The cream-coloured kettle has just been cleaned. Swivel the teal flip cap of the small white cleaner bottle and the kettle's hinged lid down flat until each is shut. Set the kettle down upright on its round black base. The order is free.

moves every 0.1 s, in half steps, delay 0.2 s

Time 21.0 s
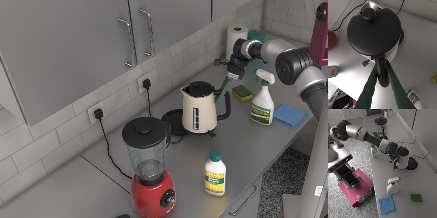C537 R539735561462592503511502599002e590644476

R436496514499536504500
R441498511499534502500
R446500509501532502500
R455498507503528503500
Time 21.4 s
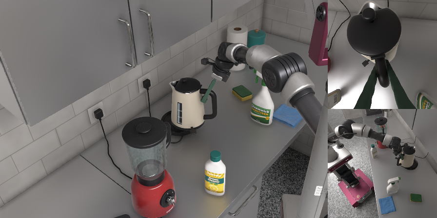C537 R525736566464592513539502592002e580648475

R461500506503524505500
R470506503501518504500
R482514497501512502500
R491516496
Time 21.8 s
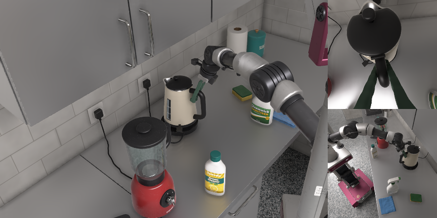C537 R515738569468592521557502582002e571654473

R498518493503502503500
R500518492
R502516492
R504508493503500503500
